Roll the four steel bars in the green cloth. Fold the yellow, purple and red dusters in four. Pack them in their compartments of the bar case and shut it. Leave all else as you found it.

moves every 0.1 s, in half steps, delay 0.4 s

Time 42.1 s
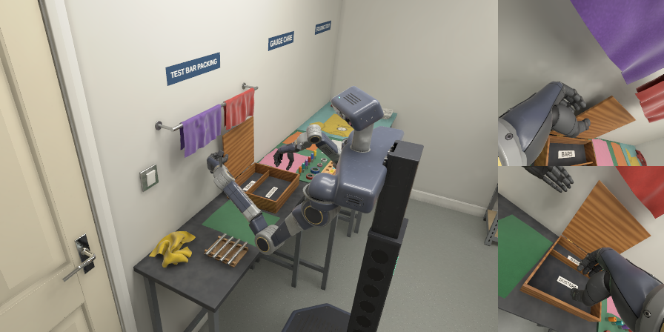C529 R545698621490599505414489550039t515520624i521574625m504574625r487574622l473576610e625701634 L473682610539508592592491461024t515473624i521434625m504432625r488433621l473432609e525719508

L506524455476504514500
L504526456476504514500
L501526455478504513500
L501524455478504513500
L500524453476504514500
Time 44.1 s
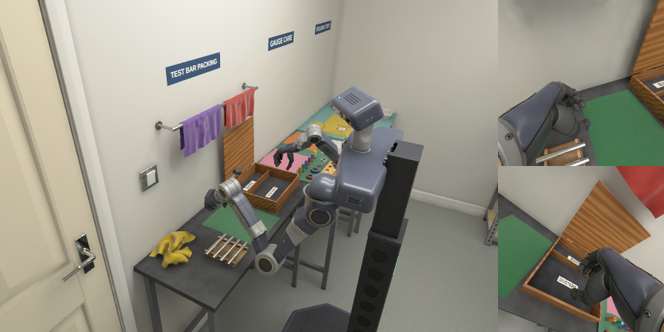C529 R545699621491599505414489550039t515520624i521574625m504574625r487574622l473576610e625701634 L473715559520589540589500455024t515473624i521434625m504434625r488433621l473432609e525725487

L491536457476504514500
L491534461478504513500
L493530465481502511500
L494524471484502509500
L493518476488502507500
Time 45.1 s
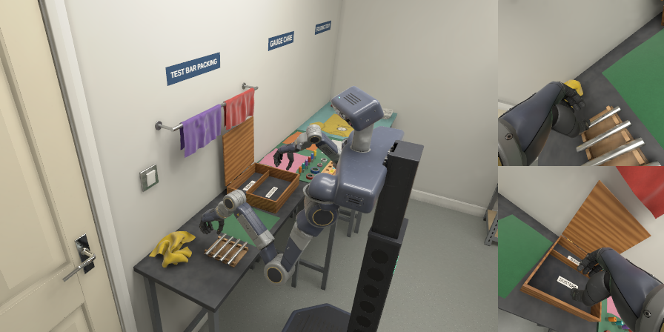C529 R545698621491599505414489550039t515520624i521574625m504574625r487574622l473576610e625701634 L468732537500600502586501450024t515473624i521434625m504434625r488433621l473432609e533729480

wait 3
L504506500
L506514499
L508522498498500501500
L508528498
L508534498
L506538499499500498500
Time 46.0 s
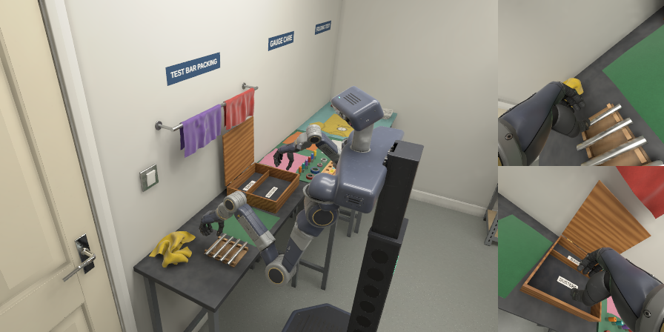C529 R545699621491599505414489550039t515520624i521574625m504574625r487574622l473576610e625701634 L468734537500600501587501450024t515473624i521434625m504434625r488433621l473432609e534730480

L503536498
L502530499
L502524499
L501518497
L501510497
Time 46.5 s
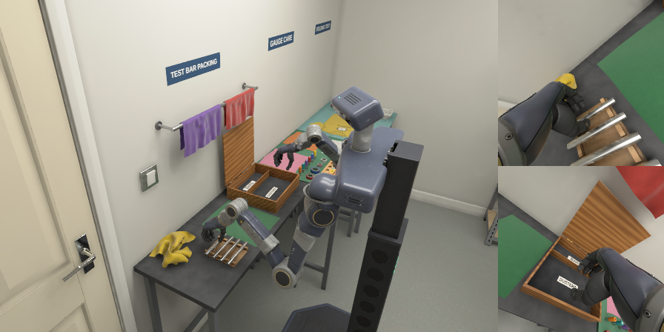C529 R545698621491599505414489550039t515520624i521574625m504574625r487574622l473576610e625701634 L470743536500600499587500450024t515473624i521434625m504434625r488433621l473432609e541732479

hold
hold
hold
Lt500496500i500505500m500505500r500505500l500505500
hold
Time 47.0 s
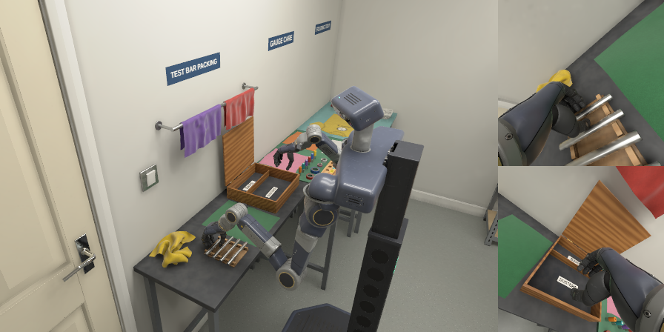C529 R545699621491599505414489550039t515520624i521574625m504574625r487574622l473576610e625701634 L470748536500600499587500450024t515473624i521434625m504434625r488433621l473432609e544733479

Lt500496500i500506500m500505500r500505500l500505500
Lt500496500i500506500m500506500r500505500l500505500
Li500506500m500505500r500505500l500505500
Lt500496500i500501499m500506499r500505500l500505500
Lt500497499i499503499m500501499r500506500l500506500
Lt501490497i499506498m500502499r500501499
Lt501484494i499510497m500504498r500503499
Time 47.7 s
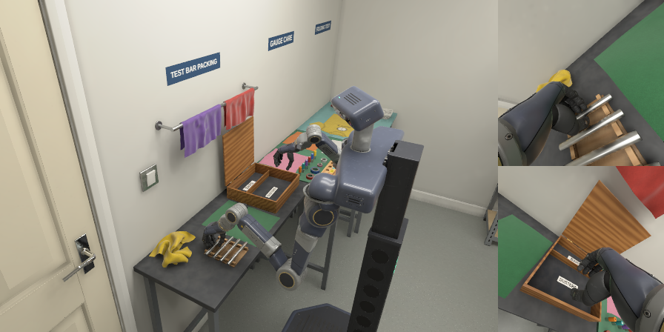C529 R545699621491599505414489550039t515520624i521574625m504574625r487574622l473576610e625701634 L470748536500600499587500450013t515468624i521440626m504440626r488440622l473438609e544733479

Lt502483494
Li500511496m500506497r500503499l500501500
Lr501504498
Lt501484495
hold
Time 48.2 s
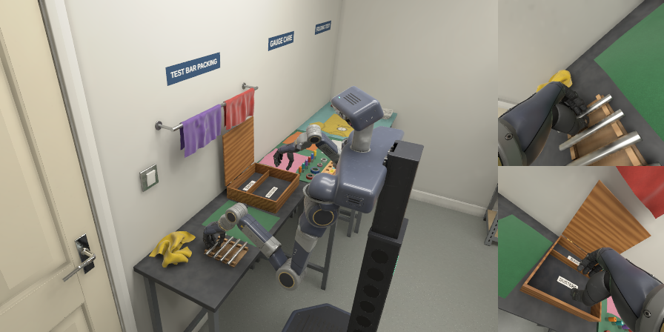C529 R545699621491599505414489550039t515520624i521574625m504574625r487574622l473576610e625701634 L470748536500600499587500450009t515466624i521442626m504442626r487443622l473445609e544733479

Lm501505498r500502499
L502490499
L502474499
L505460501503500501500
L511456510
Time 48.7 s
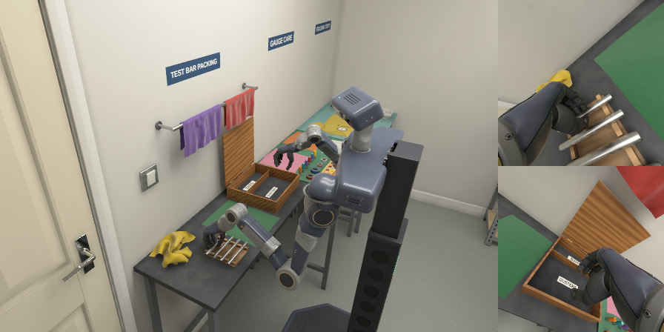C529 R545699621491599505414489550039t515520624i521574625m504574625r487574622l473576610e625701634 L470748536500600499586500450009t515466624i522443626m503442625r488443622l473446609e544733479

L523460528
L538468552
L546480566
L548492567
L547500565
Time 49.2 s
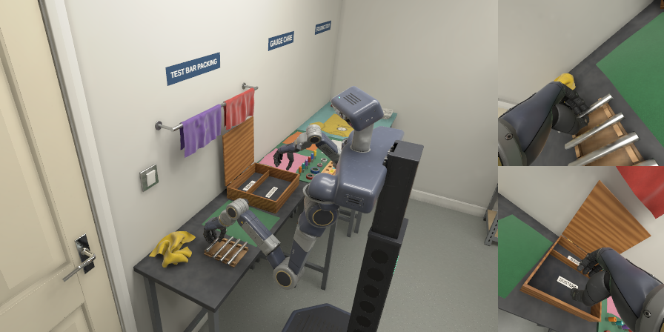C529 R545698621491599505414489550039t515520624i521574625m504574625r487574622l473576610e625701634 L471741537500600501587500450009t515466624i522443626m504442625r487443621l473446609e541732479

L546502566e481492523
L546504566e479490524
L545506564
L544510562
L542512559
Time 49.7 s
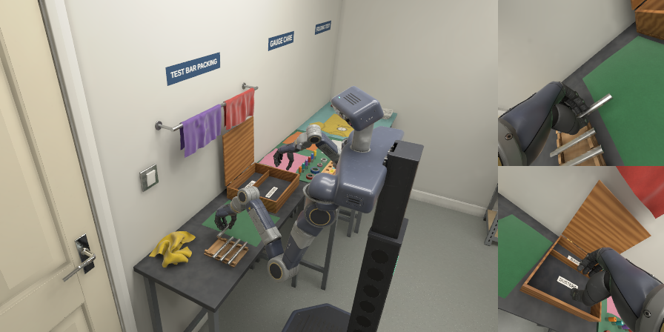C529 R545699621491599505414489550039t515520624i521574625m504574625r487574622l473576610e625701634 L482737554500600500587500450009t515466624i522443626m504442625r487443621l473446609e537731485

L539518554
L533528548
L527534538
L520530526
L513520513
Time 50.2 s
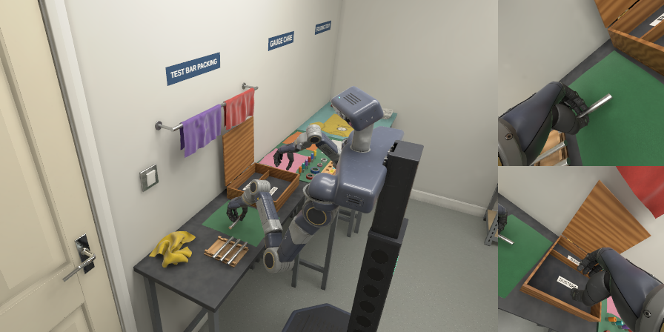C529 R545699621491599505414489550039t515520624i521574625m504574625r487574622l473576610e625701634 L495740574500600500587500450009t515466624i522443626m504442625r487443621l473446609e533728494

L506506506
hold
L501498497
hold
hold
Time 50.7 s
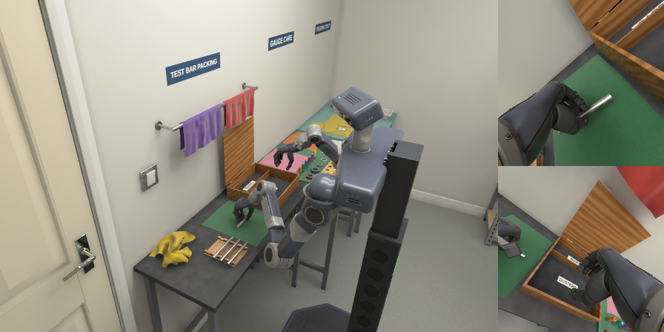C529 R545699621491599505414489550039t515520624i521574625m504574625r487574622l473576610e625701634 L500748582500600500587500450009t515466624i522443626m504442625r487443621l473446609e534728497

hold
L501500497
L500504496
L500506496499500498500
L501504497
L500502500
L502502499
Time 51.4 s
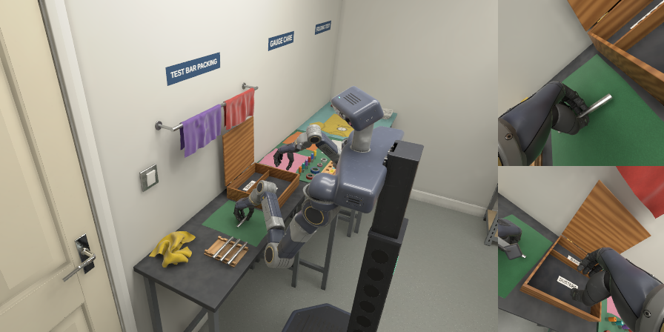C529 R545699621491599505414489550039t515520624i521574625m504574625r487574622l473576610e625701634 L500748582500600500587500450009t515466624i522443626m504442625r487443621l473446609e534728497

L501504497
L501504497
L501504497
L501502497
L501504497
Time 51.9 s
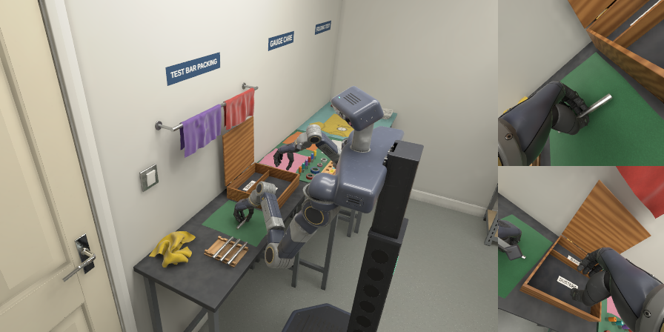C529 R545699621491599505414489550039t515520624i521574625m504574625r487574622l473576610e625701634 L500750582501600500587499450009t515466624i522443626m504442625r487443621l473446609e534728496

L501506497
L501498497
hold
hold
hold
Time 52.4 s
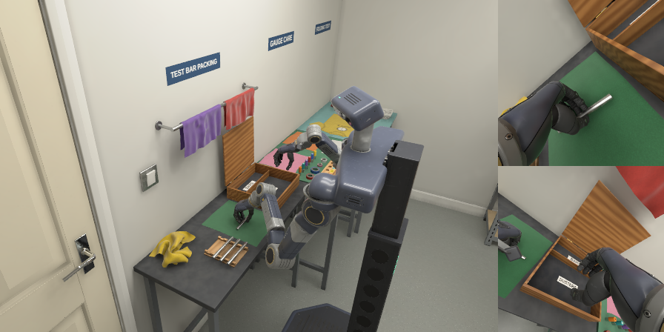C529 R545698621491599505414489550039t515520624i521574625m504574625r487574622l473576610e625701634 L500751582500600500587500450009t515466624i522443626m504443625r487443621l473446609e535728496

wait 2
L501498497501500502500m500505498l499501500
Lt501487496i499507497m500503498r500499500l499498500
Lt500496499i499500499m500498499r500496500l499494500
Lt500502500i499495500m500495500r500495500l500492500
Lt499503500i499495500r500495500l500493500
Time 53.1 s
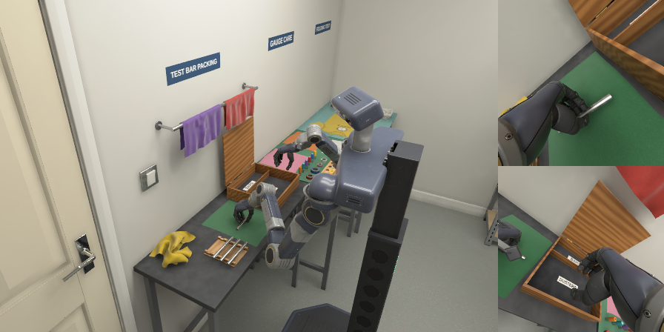C529 R545699621491599505414489550039t515520624i521574625m504574625r487574622l473576610e625701634 L500751582500600500587500450009t515466624i522443626m504442625r487443621l473446609e535728496

Li500496500m500497500l500493500
L501498497i500498500m500499500
Lt500501500m500499500r500499500
hold
hold
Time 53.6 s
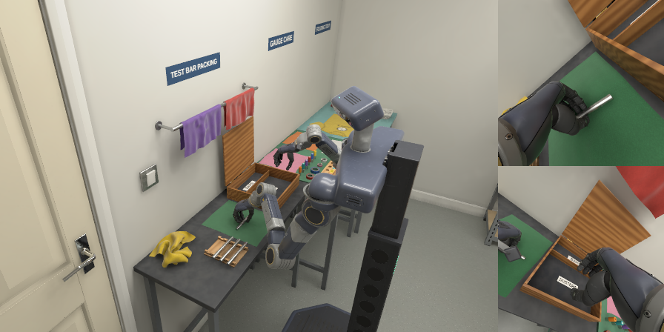C529 R545699621491599505414489550039t515520624i521574625m504574625r487574622l473576610e625701634 L500751582500600500587500450014t515468624i521438625m504438625r487438621l472439609e535728496

hold
L501498497t500501500r500499500l500499500
L501494497
L501488497t500502500i500498500m500498500r500498500l500498500
L502478499
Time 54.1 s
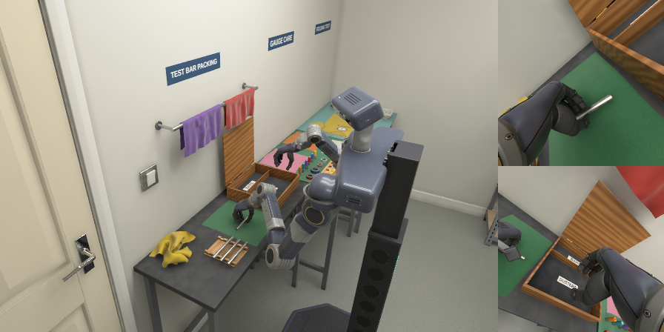C529 R545699621491599505414489550039t515520624i521574625m504574625r487574622l473576610e625701634 L500751582500600500587500450018t515469624i521437625m504437625r487436621l472434609e535728496

L501470497t500502500i500498500m500497500r500498500l500498500
L497464490
L495462487i500499500m500499500
L496474489
hold
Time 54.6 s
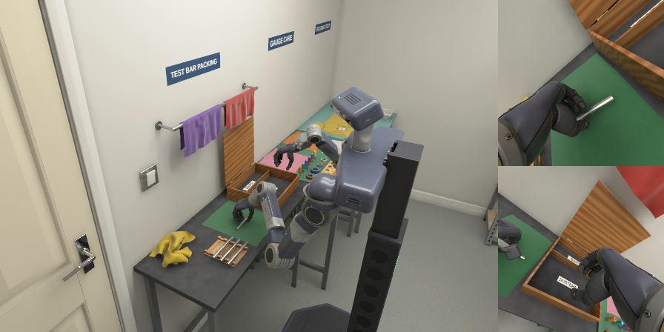C529 R545699621491599505414489550039t515520624i521574625m504574625r487574622l473576610e625701634 L500748582500600500587500450021t515471624i521435625m504435625r487435621l472433609e534728497

hold
hold
L494496485
L487492470
L482490457
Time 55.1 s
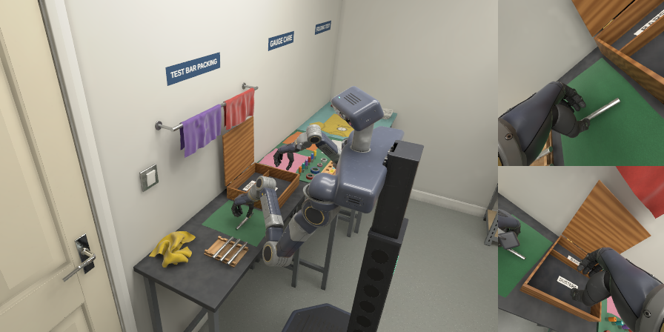C529 R545699621491599505414489550039t515520624i521574625m504574625r487574622l473576610e625701634 L499741580500600500587500450024t515472624i521434625m504433625r487433621l472431609e532727498

L479488448
L474488441
L471488436
L471490431
L471494431498500501500
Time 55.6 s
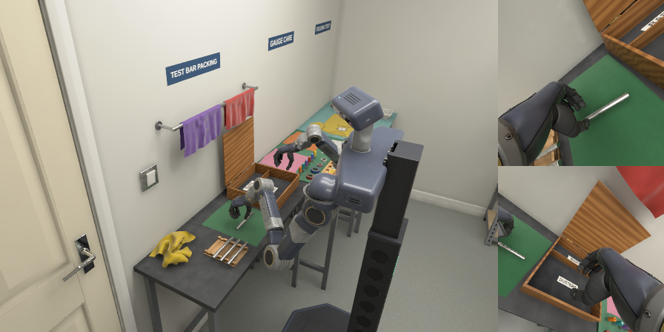C529 R545699621491599505414489550039t515520624i521574625m504574625r487574622l473576610e625701634 L496740574500600500587500450024t515472624i521434625m504433625r487433621l472431609e533728495

L470496429
L471498427
L470502425
L470504425
L472506428
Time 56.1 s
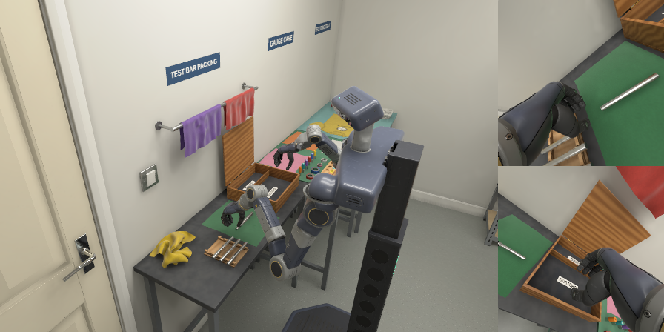C529 R545699621491599505414489550039t515520624i521574625m504574625r487574622l473576610e625701634 L488737556500600500586500450024t515472624i521434625m504433625r487433621l472431609e539731486

L475510438
L482524457
L488536472
L495540487
L499534494
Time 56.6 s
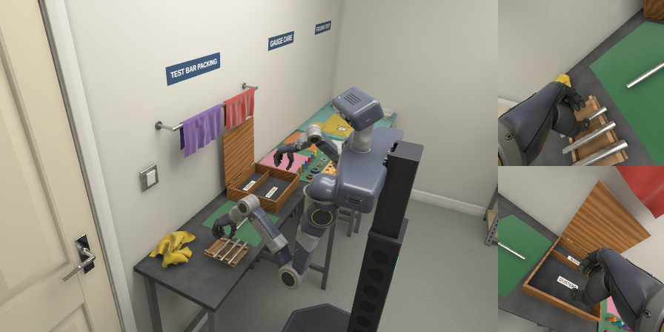C529 R545699621491599505414489550039t515520624i521574625m504574625r487574622l473576610e625701634 L480739537500600500586500450024t515472624i521434625m504433625r487433621l472431609e546734480

L501518497
hold
hold
Lt500497500i500504500m500504500r500504500l500504500
Lt500496500i500505500m500505500r500505500l500505500
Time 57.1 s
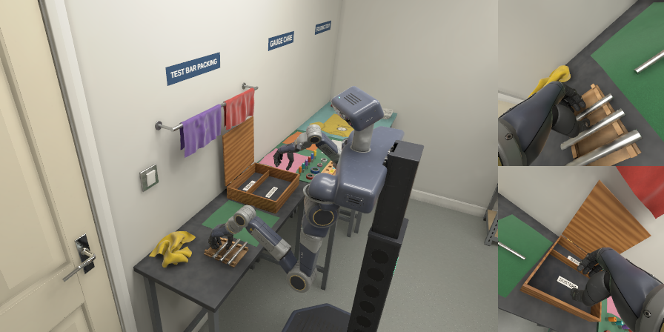C529 R545699621491599505414489550039t515520624i521574625m504574625r487574622l473576610e625701634 L478748531500600500586500450024t515472624i521434625m504433625r487433621l472431609e554735479

Lt500496500i500505500m500505500r500505500l500505500
Lt500496500i500505500m500505500r500505500l500505500
Lt500497500i500505500m500505500r500505500l500505500
Lt500497500i500506500m500505500r500505500l500505500
L502500499t501500500i500502499m500501499r500506500l500505500
Lt501493498i500504498m500502499r500501500
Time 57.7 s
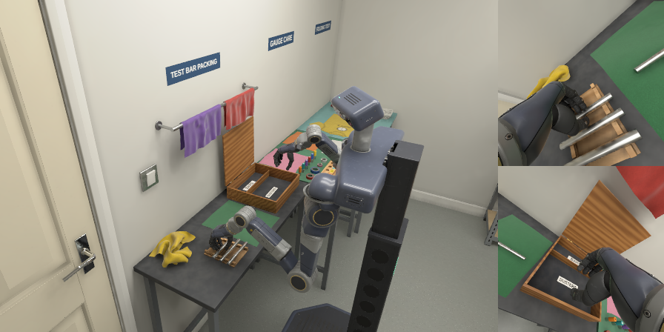C529 R545699621491599505414489550039t515520624i521574625m504574625r487574622l473576610e625701634 L478748531500600500586500450014t515468624i521439626m504439625r487439622l472437609e554735479

Lt502486495i500506497m500503498r500502499
Lt502482494i499508497m500504498r501503499
Lt502484495
Li499509497m500505498r501503499l500501500
Lr500504498
